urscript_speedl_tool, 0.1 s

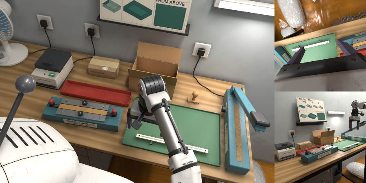R 66 721 473, 0 100 0, -97 0 26, 110. Base. Camera 945, 4 74 67, 100 -5 0

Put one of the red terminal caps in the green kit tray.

speedl(in_tool([-0.086, 0.110, 0.010, 0.00, 0.00, 0.00]), a=5)
rq_move(93)
set_base([0.000, 0.000, 0.00])
